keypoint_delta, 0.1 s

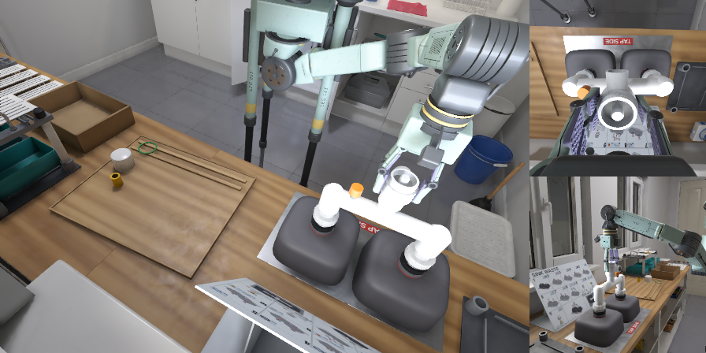R 274 370 352, -1 100 0, 88 1 -47, 56. Base. Camera 659, 5 72 69, 100 -7 0

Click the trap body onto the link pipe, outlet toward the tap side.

R500509500509501496491501505 B500500500
